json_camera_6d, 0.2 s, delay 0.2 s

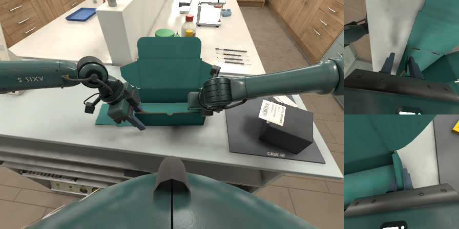R 102 -32 579, -2 9 100, 100 0 2, 9. L -97 21 518, 43 58 69, -1 -77 64, 38. Base. Head 0 50. Camera 1347, 0 -64 -76
{"right": {"position": [0.102, -0.032, 0.579], "rotation": [-0.006, -0.996, 0.091, 1.000, -0.005, 0.017], "gripper": 0.009}, "left": {"position": [-0.097, 0.021, 0.518], "rotation": [-0.903, 0.284, 0.323, -0.010, -0.766, 0.643], "gripper": 0.038}, "base": [0.000, 0.000, 0.000], "head": [0.000, 0.871]}

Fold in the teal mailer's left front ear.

{"right": {"position": [0.102, -0.032, 0.579], "rotation": [0.001, -0.996, 0.088, 1.000, 0.002, 0.014], "gripper": 0.007}, "left": {"position": [-0.092, 0.015, 0.522], "rotation": [-0.903, 0.284, 0.322, -0.011, -0.766, 0.643], "gripper": 0.029}, "base": [0.000, 0.000, 0.000], "head": [-0.001, 0.870]}
